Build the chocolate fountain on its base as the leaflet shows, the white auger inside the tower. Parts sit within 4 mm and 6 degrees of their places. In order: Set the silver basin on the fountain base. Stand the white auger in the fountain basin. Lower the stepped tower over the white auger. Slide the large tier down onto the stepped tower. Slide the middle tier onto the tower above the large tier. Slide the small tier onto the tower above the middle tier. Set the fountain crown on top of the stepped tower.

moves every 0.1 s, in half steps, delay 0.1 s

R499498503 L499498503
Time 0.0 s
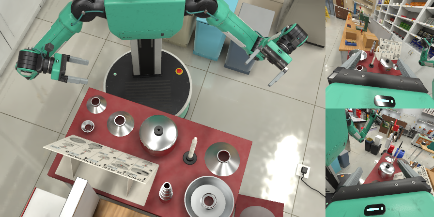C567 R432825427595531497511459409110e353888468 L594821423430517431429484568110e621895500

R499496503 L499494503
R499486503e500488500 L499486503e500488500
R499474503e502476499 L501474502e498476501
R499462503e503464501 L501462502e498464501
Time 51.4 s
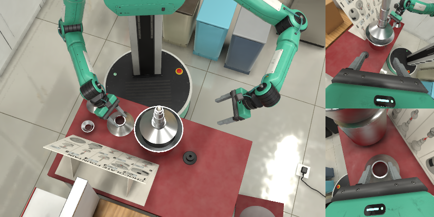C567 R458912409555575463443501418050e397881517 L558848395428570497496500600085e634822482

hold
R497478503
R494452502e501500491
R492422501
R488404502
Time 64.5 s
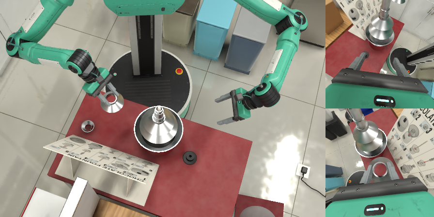C567 R456847407550579466442501418043e356848470 L558848395428570497496500600085e634822482

R553404469
R557408470
R564412470497498499500
R571416472
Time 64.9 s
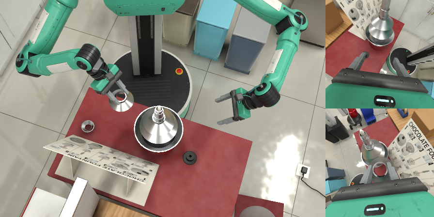C567 R470825399551579466443501418043e375842442 L558848395428570497496500600085e634822482

R581428472
R590442473
R597462475
R598484477
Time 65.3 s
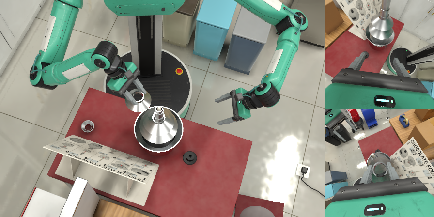C567 R489813393551579466443501418043e394833426 L558848395428570497496500600085e634822482

R583520484e572506482
R560550490e544528504
R528570497e512542523
R506574500
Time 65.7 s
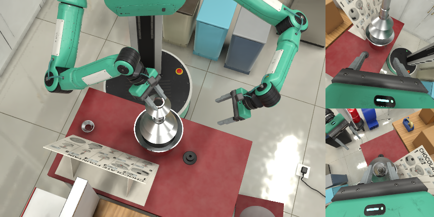C567 R502820390551579466443501418043e404835424 L558848395428570497496500600085e634822482

R495564504
R495546504
R499524503
R499510503
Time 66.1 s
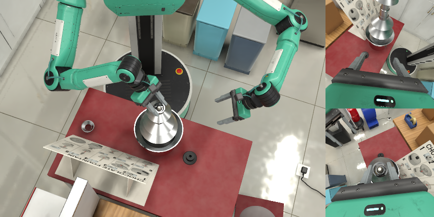C567 R502832390551579465443501418043e402842429 L558848395428570497496500600085e634822482

hold
hold
hold
hold
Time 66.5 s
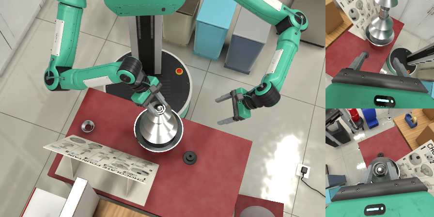C567 R503833390551579465443501418043e401843430 L558848395428570497496500600085e634822482

hold
R496500501
hold
R494498502
hold
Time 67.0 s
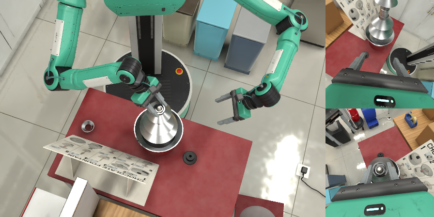C567 R502833390551579465443501418043e401843430 L558848395428570497496500600085e634822482

hold
R498506505
R498514505
R498520505
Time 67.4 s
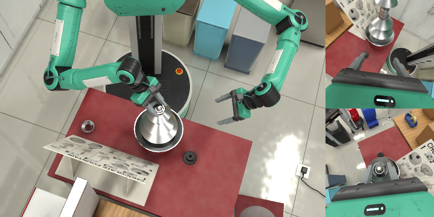C567 R502834390551579465443501418043e400844431 L558848395428570497496500600085e634822482

R497522503
R497530503
R497536503
R497532503
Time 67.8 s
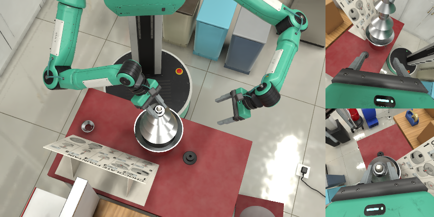C567 R502840390551579465443501418043e399845433 L558848395428570497496500600085e634822482

R497522503
R497512503
hold
hold
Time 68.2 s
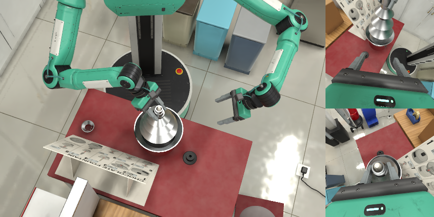C567 R502844390551579465443501418043e398848435 L558848395428570497496500600085e634822482

R498500501501498502527
hold
R499498503500500500500
hold
hold
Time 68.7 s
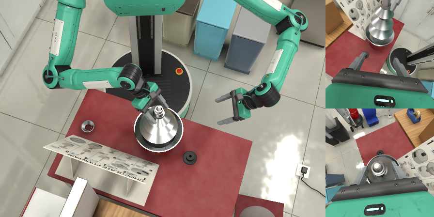C567 R502844390551579466443501418070e398848435 L558848395428570497496500600085e634822482

hold
R484480510
R470462519
R452454527
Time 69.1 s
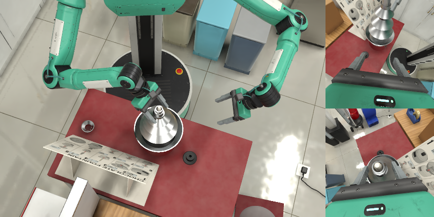C567 R500842391551579466443501418070e396846435 L558848395428570497496500600085e634822482

R434460531500502500503e457492510
R415488531500506500500
R404520528500508500500
R397540527500508500500
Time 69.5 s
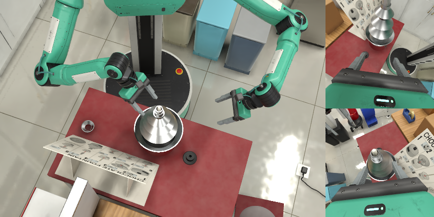C567 R489836397550579465442501419073e388846438 L558848395428569497496500600085e634822482

R399546526500508500500
R401550525500510500500
R403552525500512500504
R405556524500512500500
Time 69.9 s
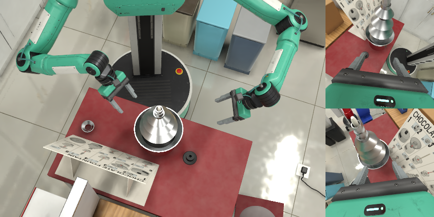C567 R466847402548579461436501423073e362847460 L558848395428570497496500600085e634822482

R407560523500514500505
R410566522500516500500
R414570521500516500500
R418576520500514500500
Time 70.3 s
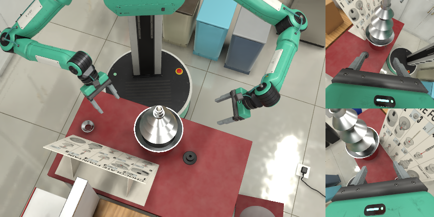C567 R447860407543579456428501431080e345841481 L558848395428570497496500600085e634822482

R424580518498514501504
R427584516498514501500
R429586516500512500500
R431588515501510502500
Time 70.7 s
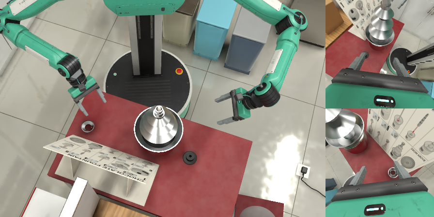C567 R433875410539578452422500437084e338835494 L558848395428570497496500600085e634822482

R437588513501508502500
R446582508500506500500
R455572505500506500500
R468556500
